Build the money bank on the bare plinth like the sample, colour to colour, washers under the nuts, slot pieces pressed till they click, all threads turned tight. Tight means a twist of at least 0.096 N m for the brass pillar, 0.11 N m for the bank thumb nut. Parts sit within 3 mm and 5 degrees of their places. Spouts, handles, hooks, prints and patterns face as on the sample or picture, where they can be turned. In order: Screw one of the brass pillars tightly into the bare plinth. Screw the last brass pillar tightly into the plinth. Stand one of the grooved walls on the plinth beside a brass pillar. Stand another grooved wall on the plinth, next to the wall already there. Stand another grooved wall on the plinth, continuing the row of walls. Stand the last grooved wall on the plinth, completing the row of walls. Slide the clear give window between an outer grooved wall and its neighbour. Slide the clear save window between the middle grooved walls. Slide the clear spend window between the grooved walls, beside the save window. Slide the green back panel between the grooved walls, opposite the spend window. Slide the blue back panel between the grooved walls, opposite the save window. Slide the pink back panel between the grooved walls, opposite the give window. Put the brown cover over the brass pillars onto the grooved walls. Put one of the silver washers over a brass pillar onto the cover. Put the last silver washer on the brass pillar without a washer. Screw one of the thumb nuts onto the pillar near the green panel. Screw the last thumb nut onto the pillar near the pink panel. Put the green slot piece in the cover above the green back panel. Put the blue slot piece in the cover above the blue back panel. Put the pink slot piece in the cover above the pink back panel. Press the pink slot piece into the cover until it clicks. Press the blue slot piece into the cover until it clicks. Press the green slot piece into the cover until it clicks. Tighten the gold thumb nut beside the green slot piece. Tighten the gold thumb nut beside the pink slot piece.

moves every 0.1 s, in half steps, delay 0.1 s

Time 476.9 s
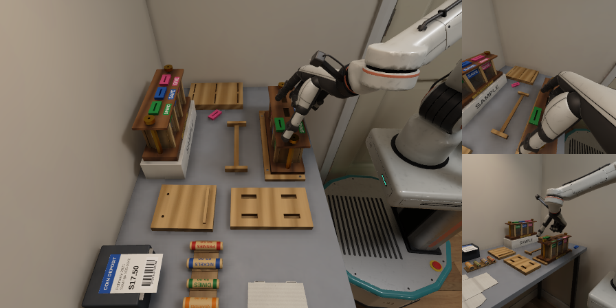C547 R526612387452588502501498600100t522484675i522648676m509562605r486557594l470555584e648526399

R500494502500488496500t500506502i500495502
R500490504501472492500t500511501i500487502
R498488506503460488500t500515501i500483501
R495488508505450484500t500511500i500488500
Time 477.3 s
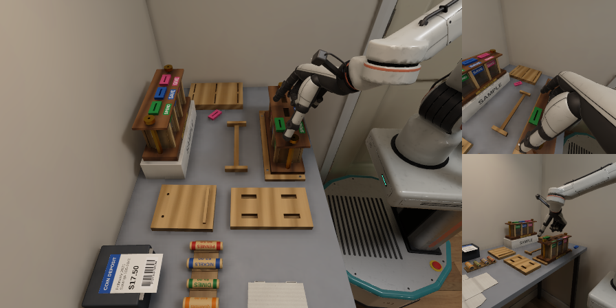C547 R526611387458590495482497598081t522496677i522634678m509562605r486557594l470555584e654526402

R493494508507442482500t500510500i500490500
R493500510509438483500t500512500i500488500
R493506508511438485500t500512500i500488500
R496508504513438487500t500511500i500489499
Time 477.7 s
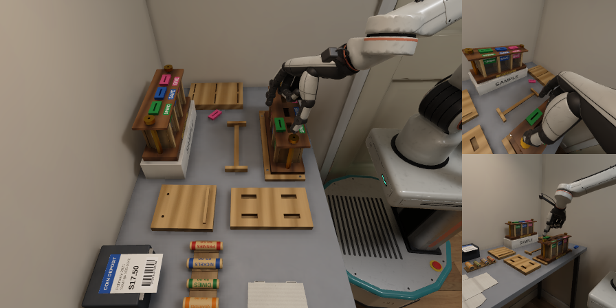C547 R525611388474595486444497583061t522509677i522621678m509562605r486557594l470555584e662527402

R496510502515440489500t500510499i500488489
R496512502515442489500t499509495i500488484
R496512500515442491500t500509490i502489482
R498510500516444495500t501509483i501497491
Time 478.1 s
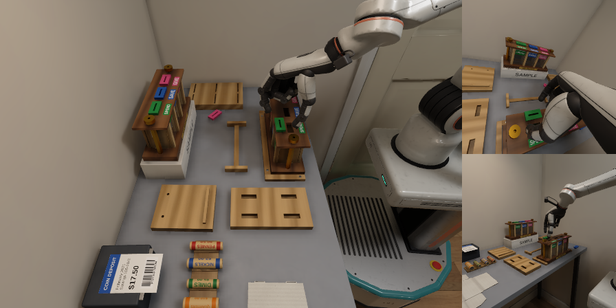C547 R525614388490599488413497549039t521522674i522604664m509562605r486557594l470555584e663527400

R500510500516446497500t500504490i501497495
R500510498514450499500t500504489i500498498
R500512498512458499500t501505494
R500516500508470501500
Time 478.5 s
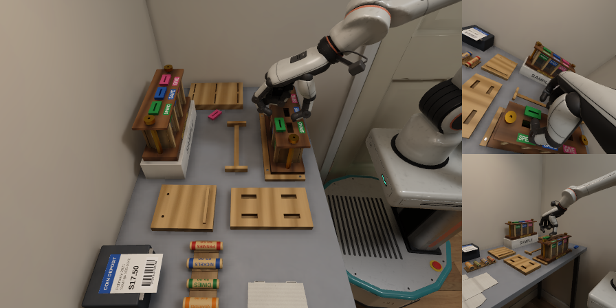C547 R525616389495600499400495507028t523531656i523599656m509562605r486557594l470555584e661527399

R500512500504482500500t500499503i500499500
R502506500t500501502i501496499m500500498r500500498l500500499
Rt500501498i500500501m500500501r499500500l500500501
Rt500502498i500499500m500500501l501500500
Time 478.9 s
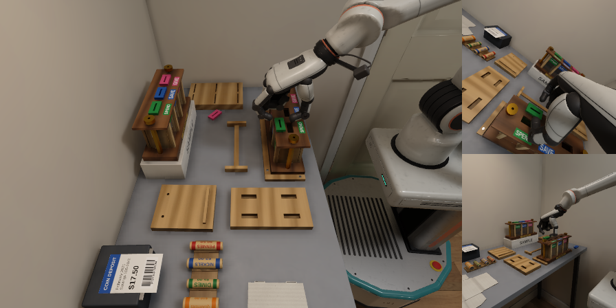C547 R525618388495600500400495499024t523534656i524598656m509562605r486557593l470555585e661527398

Rt500504497i500496499m500500497r500501497l500501497
Rt501501499i500501500m500499500r501500500l501500500
Rm500500501r500500501l500500501
Rr500500502
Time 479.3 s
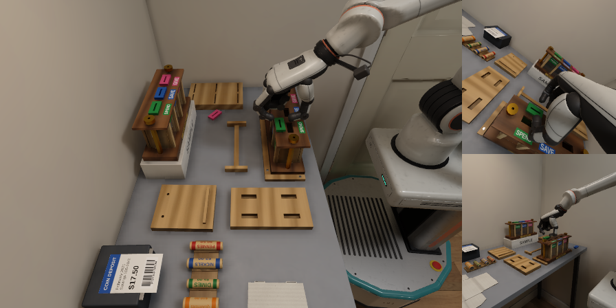C547 R525618388495600500400495499023t524535654i524598656m509561605r486557593l470556584e661527398

Rt500499500
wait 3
R500510502t500505500i500497500
R500520502t500506500i500495500
R502522502i500495500
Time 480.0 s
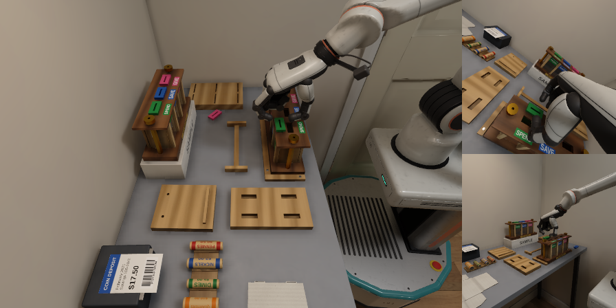C547 R525620389495600500400495499021t524537654i524597657m509562605r486557594l470556585e660527398

R502518500i501495500
Ri501495500
Rt501501500i501495500
Rt500502500i500495500
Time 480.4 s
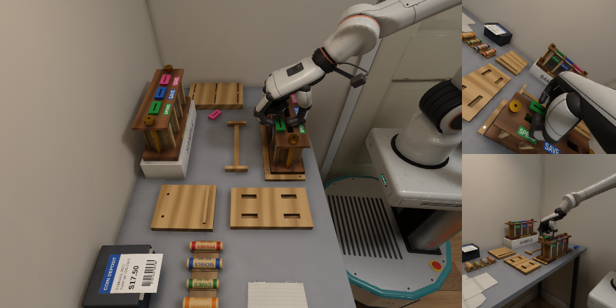C547 R525623389495600500400495499014t524541654i525591657m509562605r486557594l470556585e659527398

Rt500503500i500495500
Rt500504500i500495500
Rt500499500i500499499
R500492502t501503499i501496498m500500499r500500499l501500499
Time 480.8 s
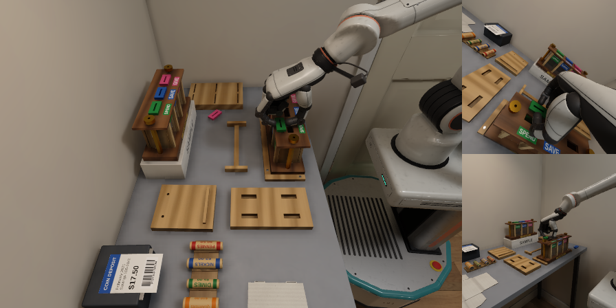C547 R525623389495600500400495499010t524543655i525586657m509562605r486557594l470556585e659527398

R500484502t501507497i502492496m500499495r500500496l501500496
R502472500t501511496i502490495
R502466500m500500495r500500496l501501496
R502466500t501512496i501489496m500500495r500500496l501501496
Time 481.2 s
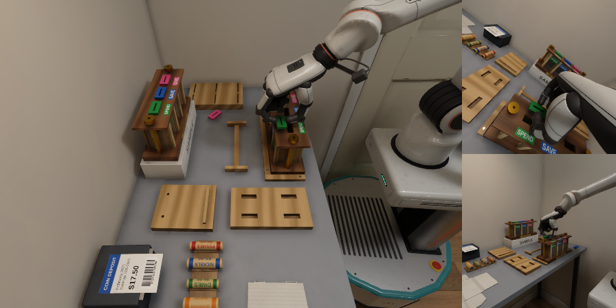C547 R525619388495600500400495499008t524543654i526585656m509561601r486557590l470556581e661527398

R500474502r500500496
R500486502m500500496r500501496l500501497
Rm500500496r500501496l500501497
hold
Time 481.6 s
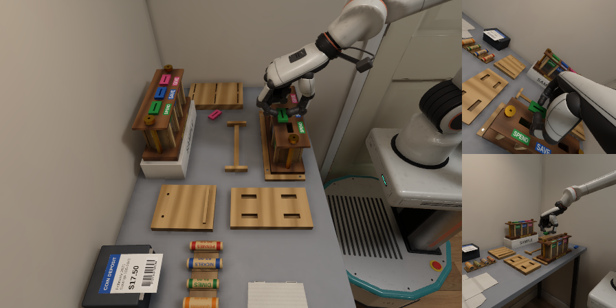C547 R525614389495600500400495499008t524543655i525585657m509561595r486557585l470558576e662527398

Rm500501496r499501497l500501497
R504502500
R514512501500502500500m500502498r499502498l500501498
R526524500498504498500
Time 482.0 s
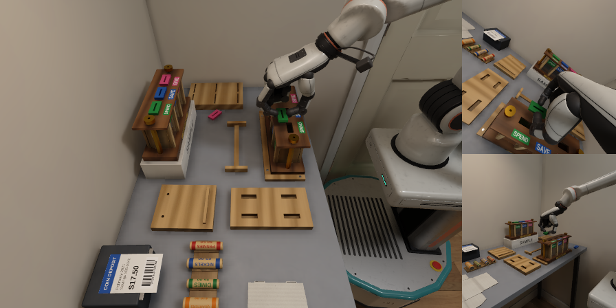C547 R525615389495600500400495500008t524543655i525585657m509562590r486558581l469559573e663527399

R532530500
R530526500498502498500m500501499r500502498
R518514499
R506504500
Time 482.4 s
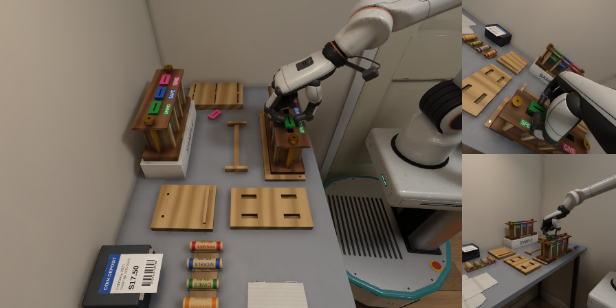C547 R532621388497600499400497502009t524543655i525585657m509564589r486560580l469559572e667528399

hold
hold
hold
hold
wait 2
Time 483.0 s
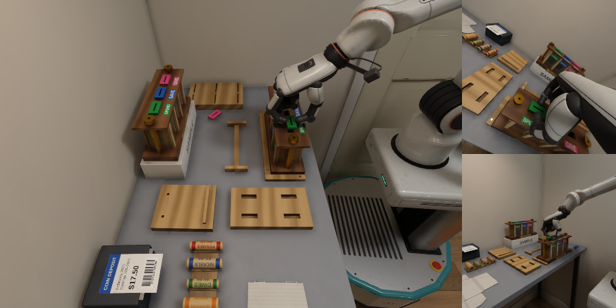C547 R532621388497600499400497502009t524543655i525585657m509564589r486561579l469559572e667528399

R500504500
R500510500
R500512502
R502512502
R502510500
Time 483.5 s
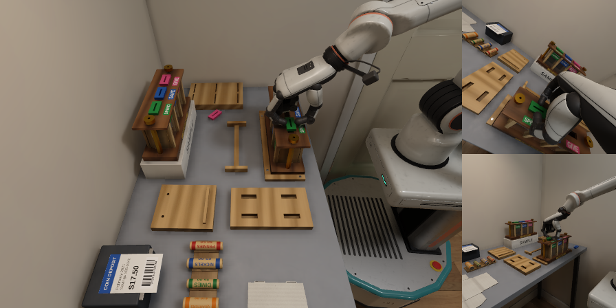C547 R532623388497600499400497502009t524543655i525585657m509564589r486561579l469559572e666528399

R502510500
hold
hold
hold
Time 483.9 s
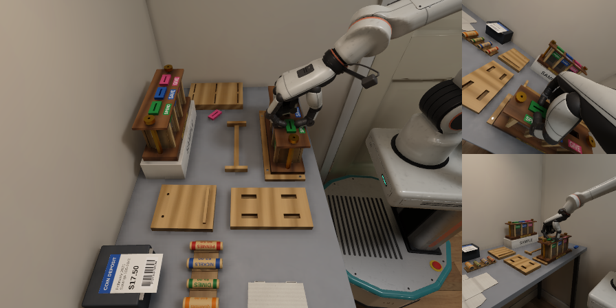C547 R532624388497600499400497502010t524543655i525585657m509564589r486561579l469559572e665528399

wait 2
R500500502t501506498i501495498
R500498502t500501500i500499500
Rt500499500i500501500
Rt500498500i500502500
Rt500498500i500502500
Rt500497500i500503500
Rt499492499i499510499m500498506r500498505l500498504
R500496500t499491500i498511499m500497510
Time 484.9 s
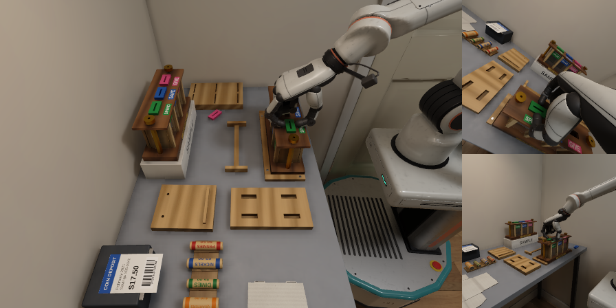C547 R532624389497600499400497502017t524538655i525591657m509563591r486560581l469559573e665528399

R500476500t500496500m500498511r500496506l501498508
R502454504m500500509r500498507l501498506
R505432522t500501500i500501500r500499506l500500504
R507424545500498500500m500500503r500501505l500500502
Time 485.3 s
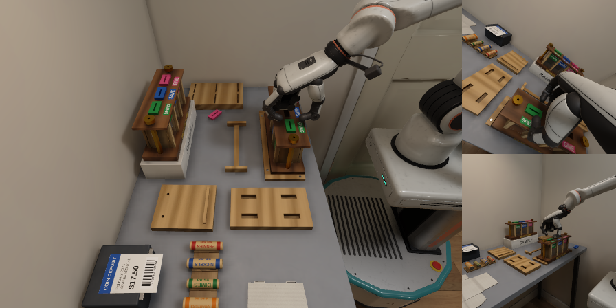C547 R532615390496600499400496502025t524534655i523599657m509562603r486557590l469556581e669529398

R512440569m500500502r500500503l501500503
R514466591502498500500r500500503l501500502
R516490601l501500502
R517506603500498500500l500499501
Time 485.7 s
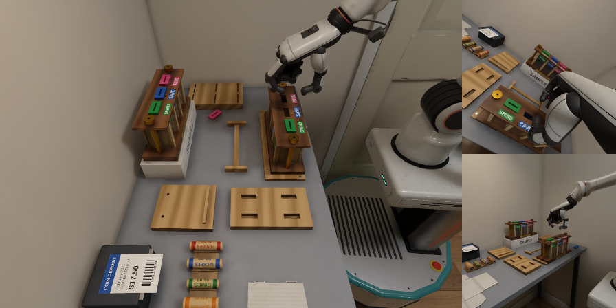C547 R535607411496600499400496500025t524534655i524599657m509562605r486557594l470556584e671530392

R518516601
R516522601502498498500
R516528601504498498500
R516534599504498500500
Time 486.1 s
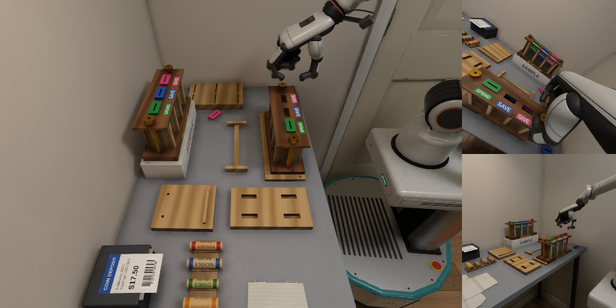C547 R537611431496600498400496498025t524534655i524599657m509562605r486557594l469555585e662528389

R516540595
R516546591502498500500
R514554587
R513562581
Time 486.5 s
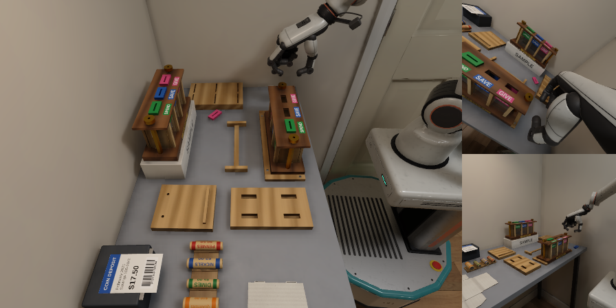C547 R540621451495600498400495497025t524534655i524599657m509562605r486557594l469555585e651526394

R511572571504498500500
R510582559
R509590543
R506590528502498500500
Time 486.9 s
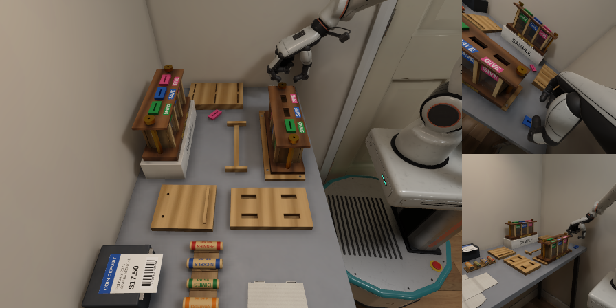C547 R542639465495600499400495496025t524534655i524599657m509562605r486557594l469555585e640526405

R503572514
R502554504
R502526498
hold
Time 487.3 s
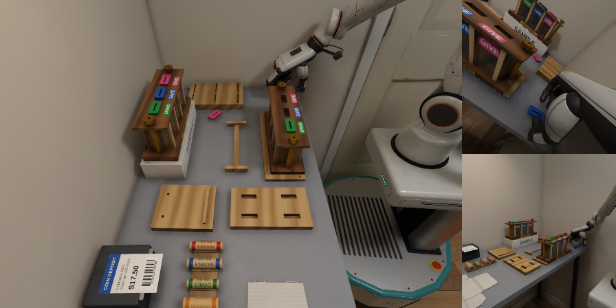C547 R543651467495600499400495495025t524534655i524599657m509562605r486557594l469555585e634528411

R500498498
hold
hold
hold
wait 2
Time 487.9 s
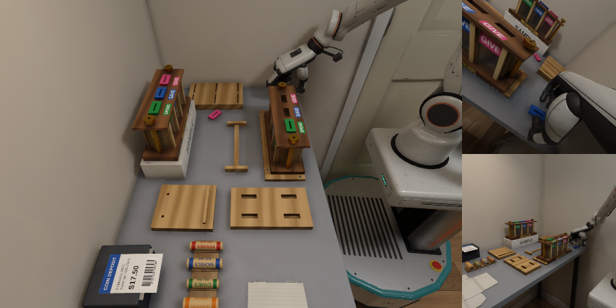C547 R543651467495600500400495495025t524534655i524599657m509562605r486557594l469555585e635528411

R500498498
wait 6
R502510498t501506500i501495500
R502520498
R500522500i500495500
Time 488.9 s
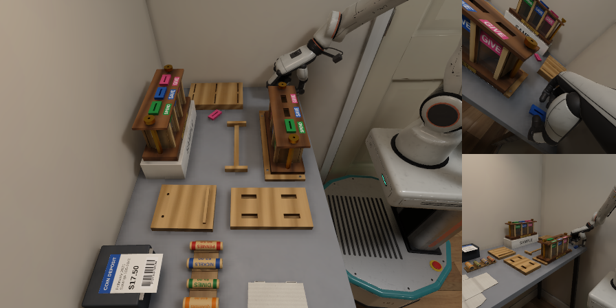C547 R543653466495600500400495495019t524538655i524595657m509562605r486557594l469555585e634528412

R500518500t500502500i500495500
Ri501495500
Rt500502500i501495500
Rt500503500i501495500
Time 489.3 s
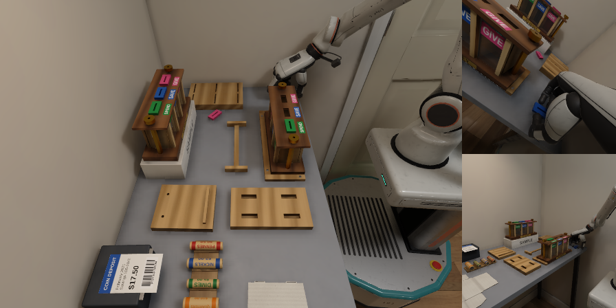C547 R543656466495600499400495495013t524541655i525590657m509562605r486557594l469555585e633528413

Rt500503500i500495500
Rt500504500i500495500
Rt500501499i500498499
R500492500t501505497i501494496m500500496r500501497l501501497
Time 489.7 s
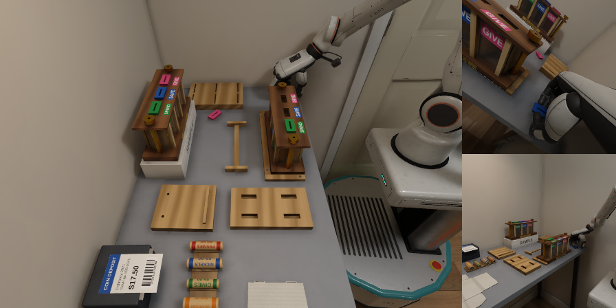C547 R543656466495600500400495495010t524543655i525586657m509562605r486557594l469555585e633528413

R500484500t501509495i502491494m500499495r500500496l501501496
R500472500t501510496i502491495m500500495r500500496
R502466498t501511496i502490496m500500495r500500496l501501496
R502466498m500500495r500500496
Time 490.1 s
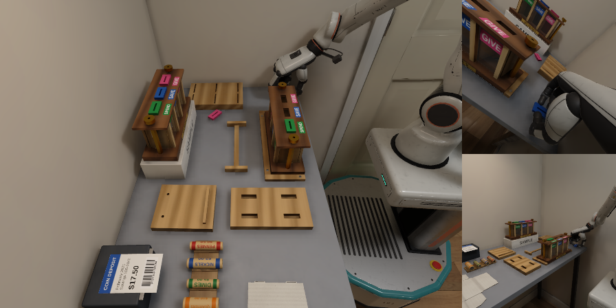C547 R543650466495600500400495495008t525544654i526585656m509562599r486557589l470556580e635527411

R502474500m500500496r500501496l501501497
R500486500t501510497m500500496r500501496l500501497
Ri502489495m500500496r499501496l500501497
Rm500500496r499501496l500501497
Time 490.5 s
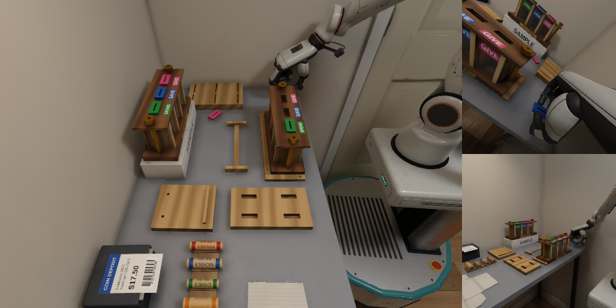C547 R543647466495600500400495495007t525544654i526585656m509562593r486558584l470558576e636527409

hold
R500496500i501489495m500502498r500501497l500501498
R500476498
R500452494500502502500m500502498r500502498
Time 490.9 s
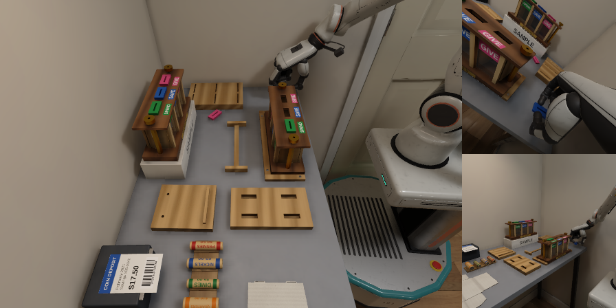C547 R543645466495600500400495495008t525544654i525585656m509563590r486559580l469559573e637527408

R499426486
R498410474500502502500
R495408458
R490414443500502502500
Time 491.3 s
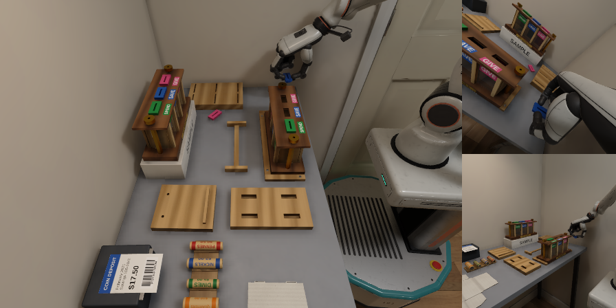C547 R542627461493600500400493496009t525544654i525585656m509564589r486560579l469559573e646526398

R487430429500502502500
R485444415500502502500
R484458407
R482470403500502502500
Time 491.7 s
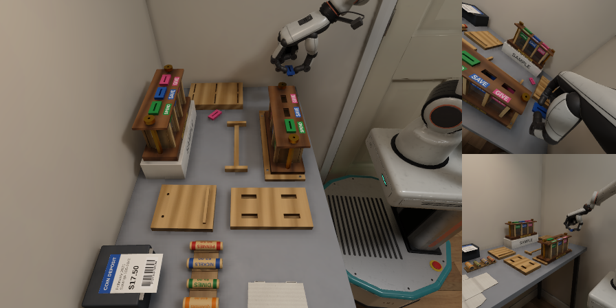C547 R539614443492600501400492498009t525544654i525585656m509564589r486560579l469559573e658527389

R482478401
R482484399498502502500
R482490401498502504500
R482500399498502504500
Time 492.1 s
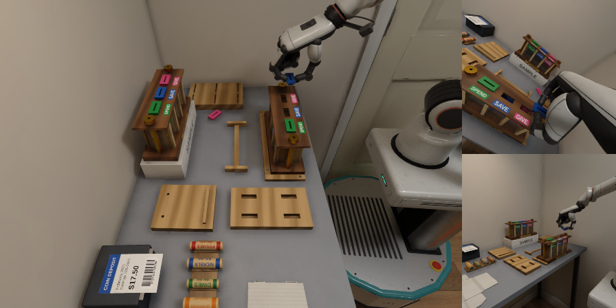C547 R535611418490599502400490500009t525544654i525585656m509564589r486560579l469559573e669529389

R484520407
R485540421498502502500
R489548451
R497544478
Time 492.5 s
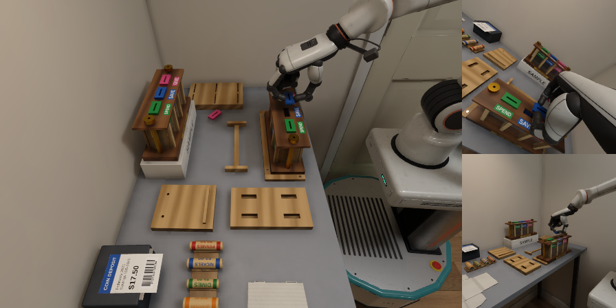C547 R532619404489599503401489501009t525544654i525585656m509564589r486560579l469559573e671530395

R500526494498500502500
hold
R500500502
hold
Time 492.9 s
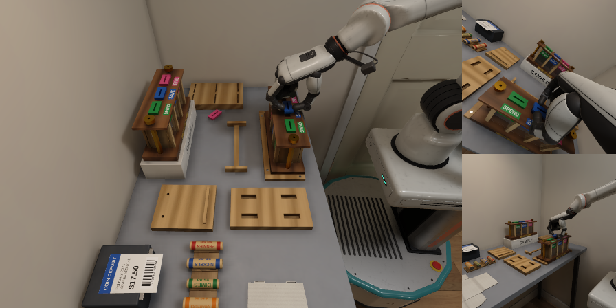C547 R532621403489599502401489501009t525544654i525585656m509564589r486560579l469559573e670529395

hold
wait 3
R502500502
hold
hold
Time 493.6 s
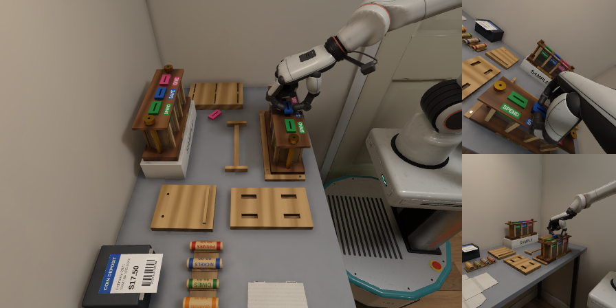C547 R532621403489599502401489501009t525544654i525585656m509564589r486560579l469559573e671529395

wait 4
R498506500
R498512500
R500512502
R500510502
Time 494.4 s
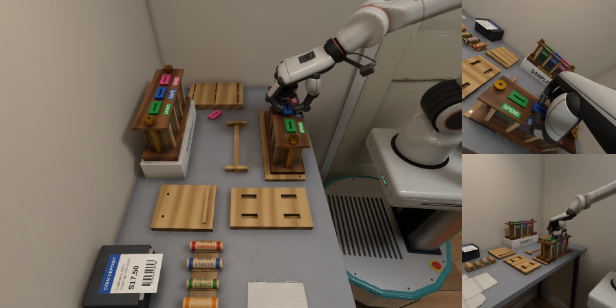C547 R532623403489599502401489501009t525544654i525585656m509564589r486560579l469559573e669529395

R500508500
R500508500
hold
hold
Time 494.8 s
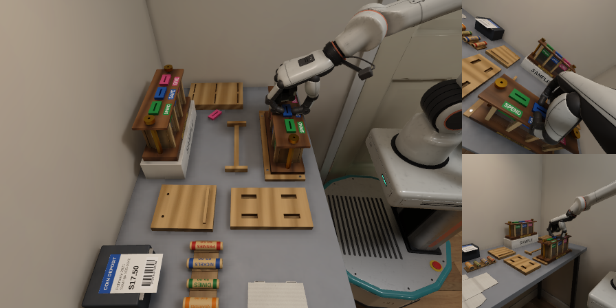C547 R532624403488599502401488501008t525544654i525585656m509564589r486560579l469559573e669529395

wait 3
R500502502t500505499i501494498
R500500502t499500500i500499500
Rt500499500i500501500
R500500500t500499500i500502500
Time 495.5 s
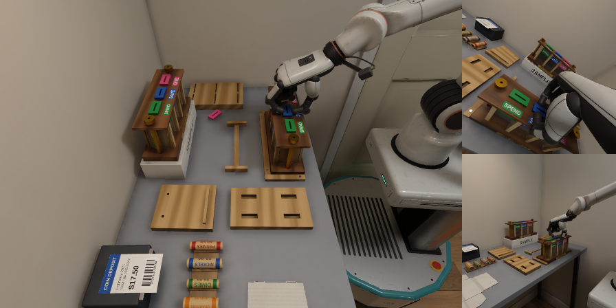C547 R532624403488599502401488501010t525543655i525585656m509564589r486560579l469559573e669529395

Rt500498500i500503500
Rt500497500i499503500
Rt500492501i499508500m500498506r500500504l501498503
R502498502t499492501m500497510r500498505l500498504
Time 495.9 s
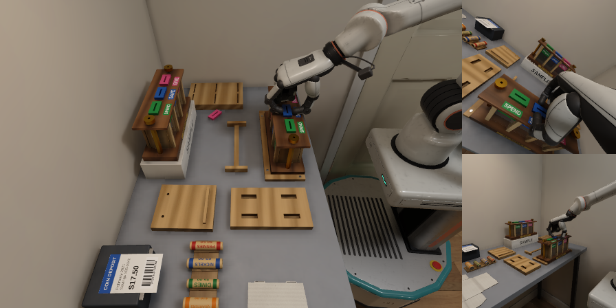C547 R532624403489599502401489501014t525541654i525588656m509564589r486560580l469559573e669529395

R502490502t499493500i499505500m500499512r500498510l501497508
R502480500t499496500m500500509r500498507l500499505
R500466500t500501500i500501500m500500506r500500505l500500504
R500458500t500504500r500500503l500500502
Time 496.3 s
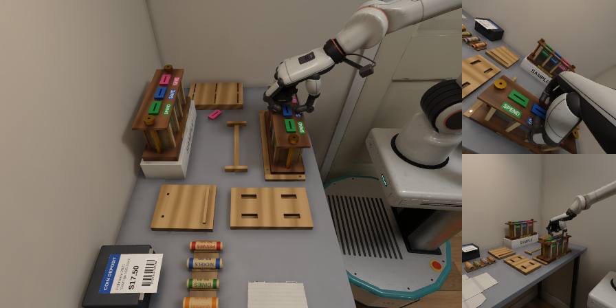C547 R532621403489599502401489501024t524533655i524595656m509562603r486558590l469556580e671529395

R500462500t500505500m500500502r500500503l501500502
R500476502t500503500l501500502
R500488502r500499502l501500502
Rl500499502
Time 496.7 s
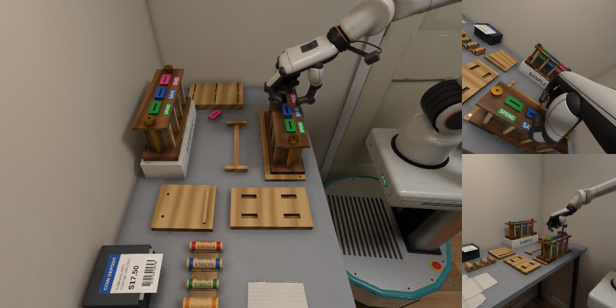C547 R532614403489599502401489501019t524538655i524595656m509561605r486557593l470556583e672530394

hold
hold
Rt500499502i499502503
Rt501491511i498512513l501500500
Rt500472521i497532521
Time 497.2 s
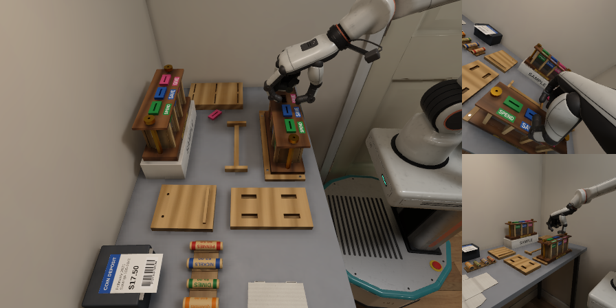C547 R532614403489599502401489501024t524535659i523600662m509562605r486557594l470555585e672530394

Rt501461518i498543515
Rt498460507i500534504
Rt497476500i501518498
hold
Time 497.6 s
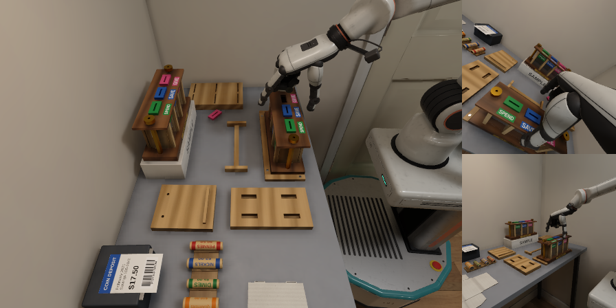C547 R532614403489599502401489501094t522488676i521646677m509562605r486557594l470555585e672530394

Rt499496499
hold
hold
hold
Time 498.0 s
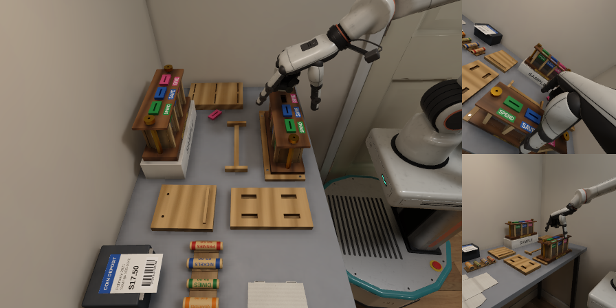C547 R532614403489599502401489501099t521485675i521649676m509562605r486557594l470555585e672530394

hold
R494484506500506500500t500510502i500488502
R481470513500510500500t500516502i500483502
R456476529500514498500t500515501i500484501
R433492546498518496500t500510500i500488500
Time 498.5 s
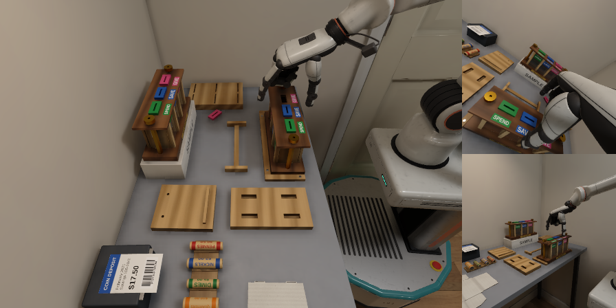C547 R527610407489599503401489508075t522499677i521631678m509562605r486557594l470555585e668529395

R420510555498520498500t500510500i500488500
R418520557500522498500t500511500i500488500
R418524557502524500500t500510500i500488500
R416524557502522500500t500509500i500488500
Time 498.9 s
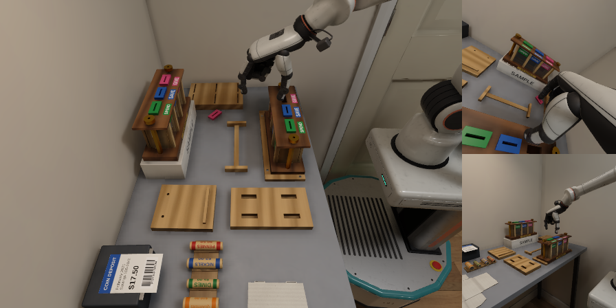C547 R506614420494600503404493526053t522513677i522614678m509562605r486557594l470555585e646526398

R420524557500522500500t500509500i500488500
R420528557500522500500t500509500i500488500
R422534555502522500500t500510500i500488500
R424542553502522500500t500510500i500495500
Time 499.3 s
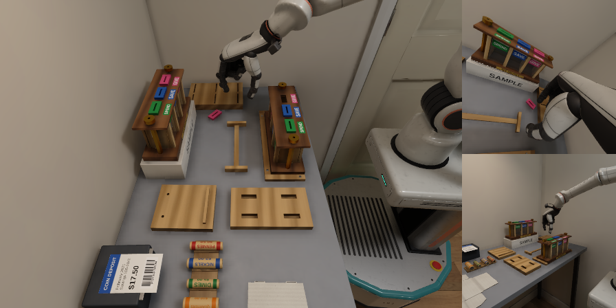C547 R491620430496600502408496540036t522524677i522600678m509562605r486557594l470555585e624529402

R429552550500524502500t500511500i500495500
R437562544500522502500t500506500i500499500
R452574535500522502500t500503499i500492499m499500499r500500499l500500499
R466578526502520502500t500502500i500498500m499500500r499500500l500500501
